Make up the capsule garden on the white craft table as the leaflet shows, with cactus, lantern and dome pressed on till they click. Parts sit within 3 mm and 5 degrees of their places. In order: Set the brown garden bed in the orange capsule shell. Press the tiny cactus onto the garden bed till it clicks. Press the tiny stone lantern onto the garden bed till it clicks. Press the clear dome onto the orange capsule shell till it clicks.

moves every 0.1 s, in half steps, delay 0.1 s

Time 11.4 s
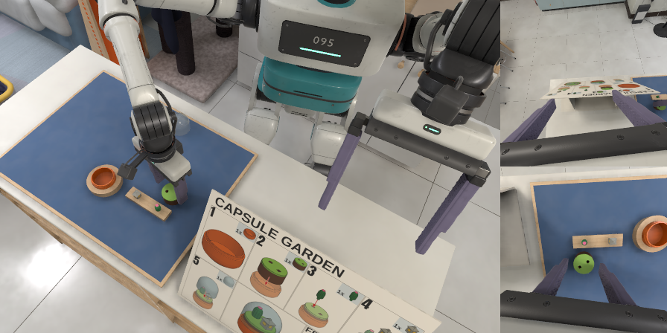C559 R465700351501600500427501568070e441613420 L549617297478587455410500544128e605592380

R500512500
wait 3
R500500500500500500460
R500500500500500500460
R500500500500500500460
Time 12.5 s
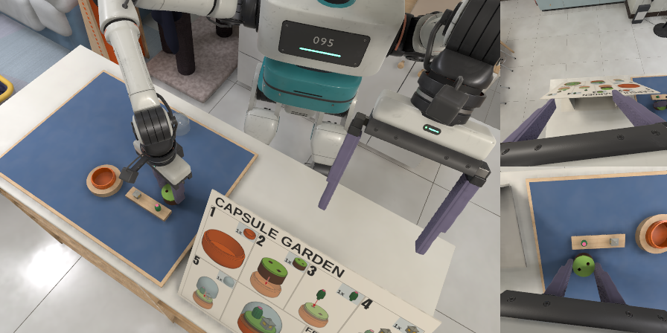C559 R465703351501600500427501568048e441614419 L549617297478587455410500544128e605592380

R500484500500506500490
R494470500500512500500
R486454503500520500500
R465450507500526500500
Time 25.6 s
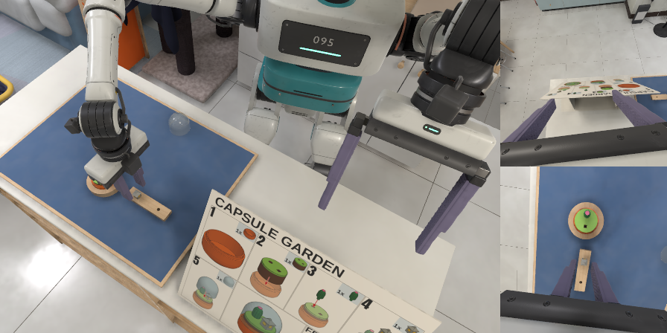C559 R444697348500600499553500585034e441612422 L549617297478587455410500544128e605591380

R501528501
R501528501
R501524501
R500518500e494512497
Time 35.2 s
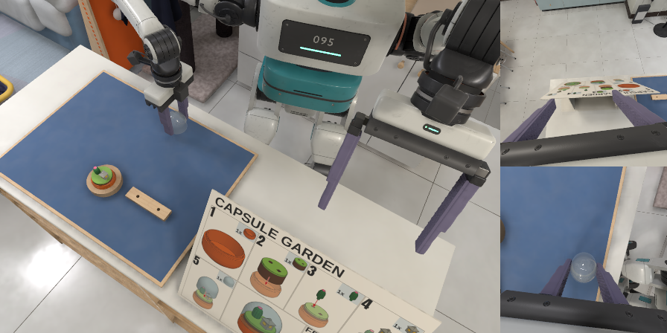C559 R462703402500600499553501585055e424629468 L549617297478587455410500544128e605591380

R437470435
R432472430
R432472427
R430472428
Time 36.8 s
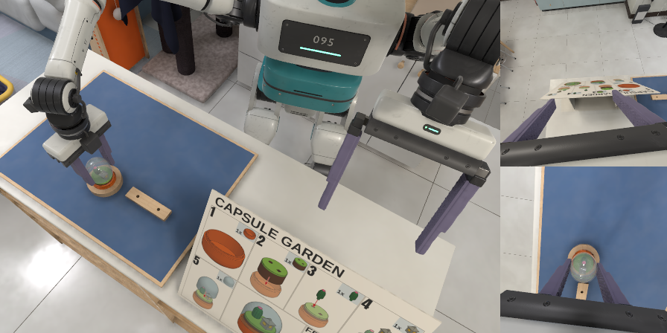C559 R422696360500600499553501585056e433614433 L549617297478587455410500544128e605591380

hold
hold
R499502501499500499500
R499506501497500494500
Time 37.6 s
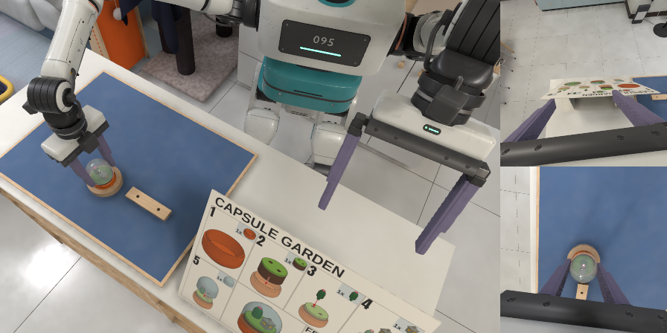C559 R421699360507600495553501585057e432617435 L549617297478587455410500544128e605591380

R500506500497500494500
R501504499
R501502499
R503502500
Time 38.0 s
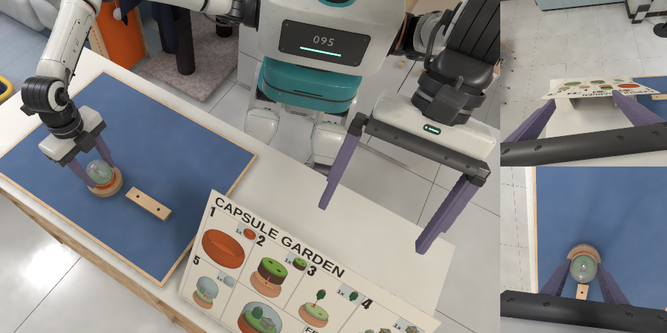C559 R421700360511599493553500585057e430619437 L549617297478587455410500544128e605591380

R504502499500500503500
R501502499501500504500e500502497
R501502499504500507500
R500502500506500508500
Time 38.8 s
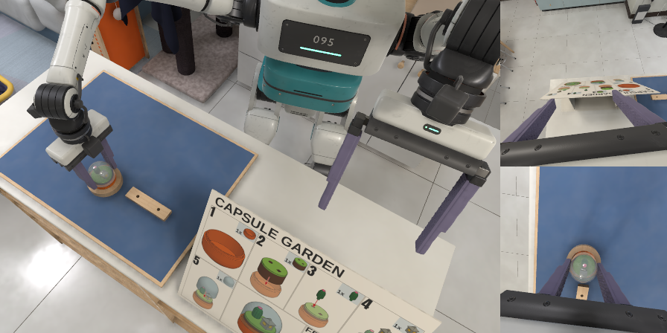C559 R422701360501600498553501585057e432617433 L549617297478587455410500544128e605591380

R499512501501500501500
R499518501
R499522501
R499526501
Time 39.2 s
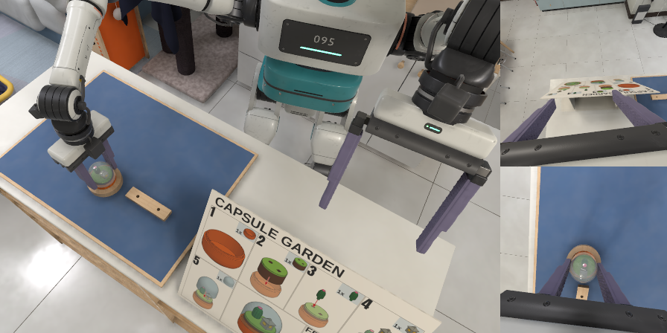C559 R422701359500600499553501585057e433616432 L549616297478587455410500544128e605591380

R499530501
R499504499
hold
hold
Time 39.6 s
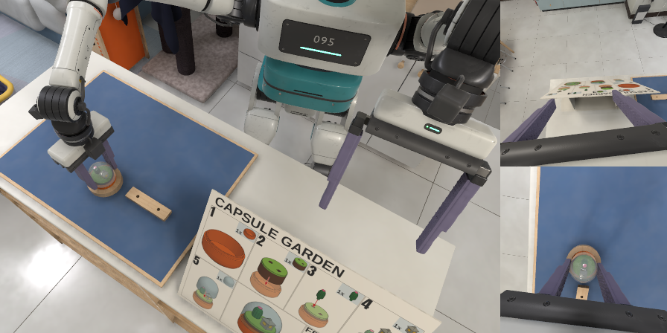C559 R422701359500600499553500585057e433616432 L549617297478587455410500544128e605591380

R499504501
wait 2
R499504501500500500525
hold
R500502503
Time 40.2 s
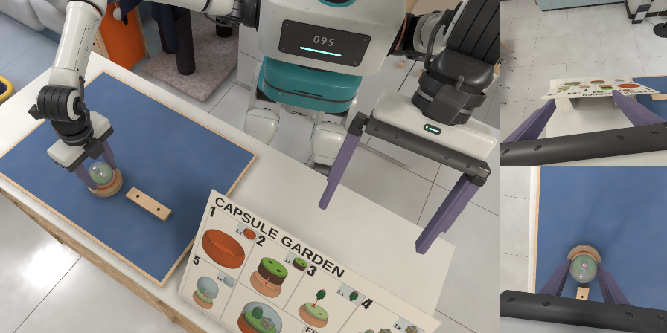C559 R422701359500600499553501585057e433616432 L549617297478587455410500544128e605591380

hold
R500498500
R500488497
R500474497
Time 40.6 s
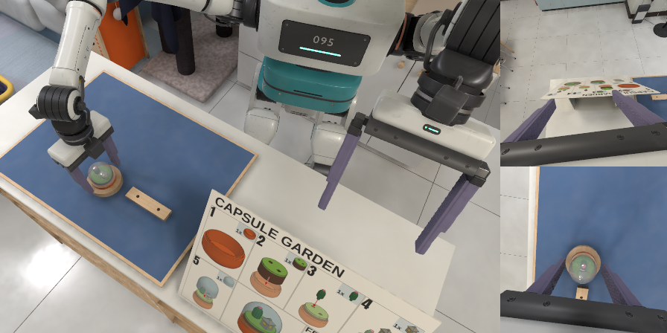C559 R422701360500600499553501585082e433616433 L549617297478587455410500544128e605591380

R500456500
R501440501
R504432504
R509430511
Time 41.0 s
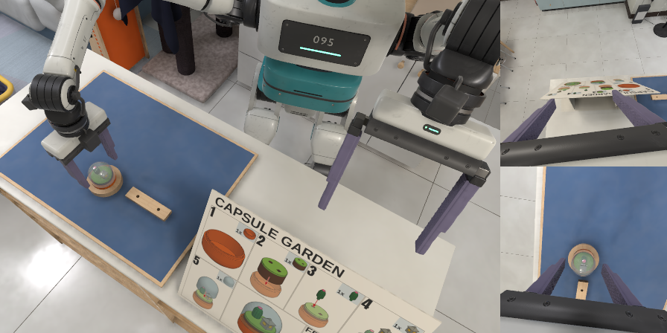C559 R422692360500600499553501585082e434613434 L549617297478587455410500544128e605591380

R521436530
R536444546
R543452556
R546458556
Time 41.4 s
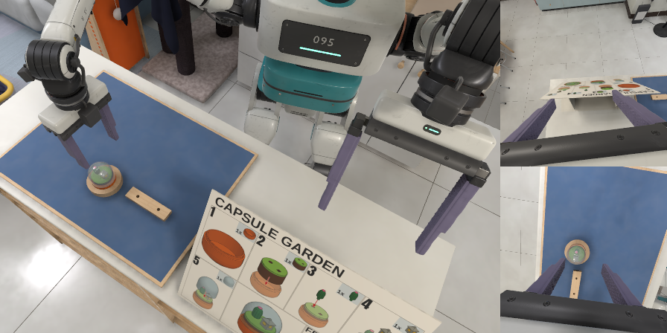C559 R426678366500600499552501585082e434608441 L549617297478587455410500544128e605591380

R534470542e493500538
R520484525
R509496511
hold
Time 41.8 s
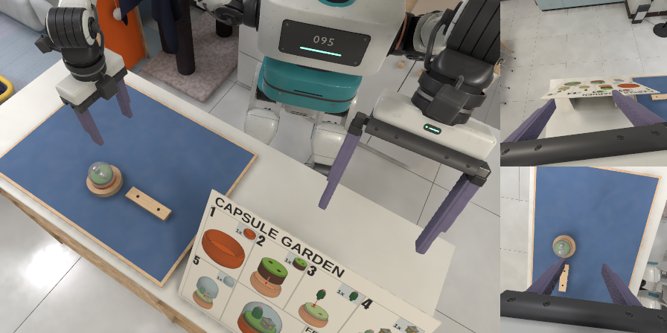C559 R434671375500600498552501585082e433607451 L549617297478587455410500544128e605591380

hold
R500500500
hold
hold
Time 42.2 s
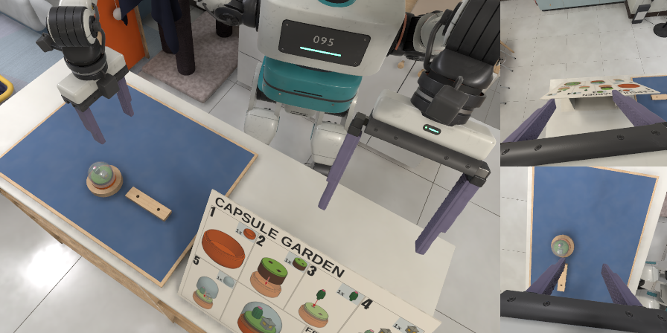C559 R434671375500600499553501585082e433607451 L549617297478587455410500544128e605591380

hold
hold
hold
hold
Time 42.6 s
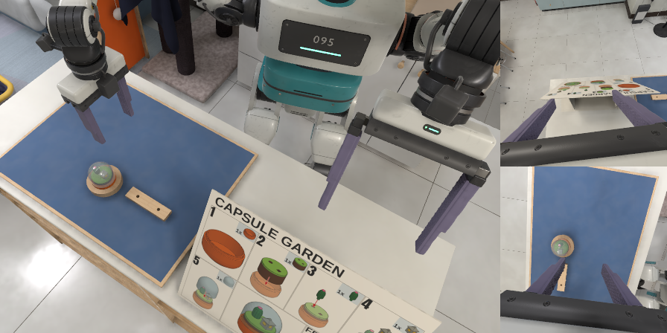C559 R434671375500600499552501585082e433607451 L549617297478587455410500544128e605591380

hold
hold
hold
hold
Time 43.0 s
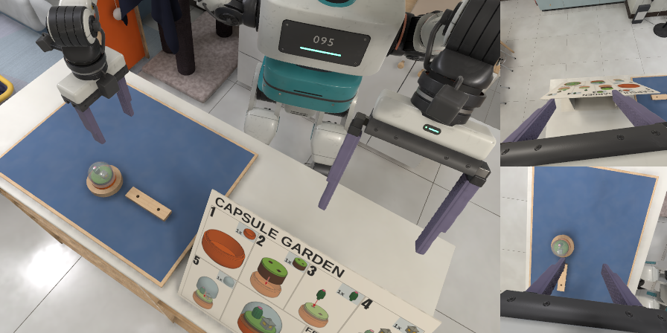C559 R434671375500600499552501585082e433607451 L549617297478587455410500544128e605591380

done
